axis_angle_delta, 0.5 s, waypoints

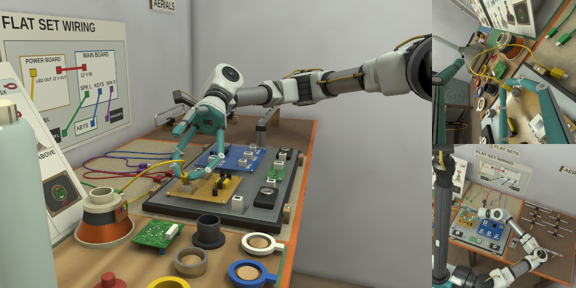R 569 129 810, -4 89 -45, 6 -45 -89, 66, tips 0 -97 199, 9 5 200, -11 4 201. Base. Camera 321 669 1042, 32 -90 -29, -94 -33 1

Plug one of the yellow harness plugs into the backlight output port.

position: 0.1 -0.5 -0.5; rotation: -1.00 -0.02 0.01 18.3; gripper: 6.5; thumb: 0.0 0.0 0.0; index: -2.0 -0.2 -0.7; middle: 2.0 -0.2 -0.7
base: 0.0 0.1 0.0
